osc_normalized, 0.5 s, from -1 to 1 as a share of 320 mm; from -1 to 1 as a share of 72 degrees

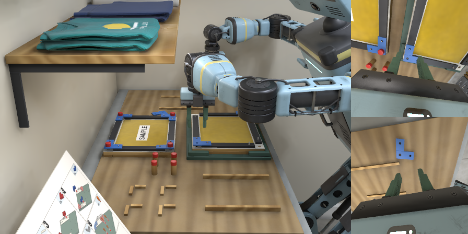R 453 -524 109, 0 1 -100, -100 -9 0, 42. L 538 16 118, 0 -1 -100, -100 1 0, 40. Base. Camera 587 1230 655, 2 -92 -39, -100 -2 -1

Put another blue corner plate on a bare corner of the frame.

[0.052, -0.164, -0.100, 0.002, 0.002, -0.194, 0.23, 0.000, 0.000, 0.000, 0.000, 0.000, 0.000, 0.28, 0.000, 0.000, 0.000]
